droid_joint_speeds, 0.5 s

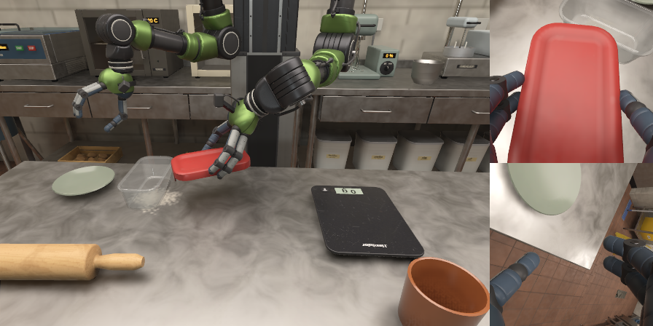R joints 43 -24 129 0 -103 5, 312 -446 135, 45 -50 -74, 50 -55 67, 65, tips 0 -42 146, 12 40 146, -12 40 146. L joints -25 5 89 54 -96 37, 447 -112 96, 26 -60 -76, -92 -39 0, 92, tips 0 55 146, 12 -54 147, -12 -54 147. Torso joints 813. Camera 1020 -4 387, -88 -5 -46, -6 100 0

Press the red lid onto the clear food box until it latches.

[0.00, 0.00, 0.00, 0.00, 0.00, 0.00, 0.49, 0.000, 0.000, 0.000, 0.000, 0.000, 0.000, 0.000, 0.000, 0.000, -0.41, -0.13, 0.22, -0.30, 0.83, 0.71, 0.39, 0.000, 0.000, 0.000, 0.000, 0.000, 0.000, 0.000, 0.000, 0.000, 0.000]
